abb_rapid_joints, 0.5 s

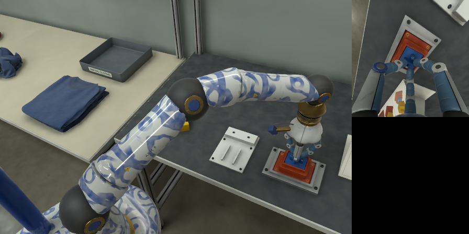R joints 5 55 -29 57 25 73 -49, 636 -198 84, 1 -1 -100, 95 32 0, 16, tips 0 -17 146, 14 8 146, -14 8 146. Torso joints 529. Base. Camera 51 -419 810, 41 59 -69, 75 -65 -10
MoveAbsJ [5.4,55.2,-29.4,56.6,24.7,73.0,-49.4], vmax, fine, tool0;
g_MoveTo 16.5;
Set_thumb [0.0,-16.6,145.9];
Set_index [14.2,7.9,146.1];
Set_middle [-13.9,7.6,145.9];
Set_torso [529.1];
Set_base [0.0,0.0,0.0];

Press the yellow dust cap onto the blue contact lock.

MoveAbsJ [4.2,52.6,-29.8,57.2,23.9,74.9,-48.1], vmax, fine, tool0;
g_MoveTo 24.5;
Set_thumb [0.0,-22.3,146.8];
Set_index [19.5,11.3,146.2];
Set_middle [-19.3,11.6,146.7];
Set_base [0.2,-0.1,0.0];
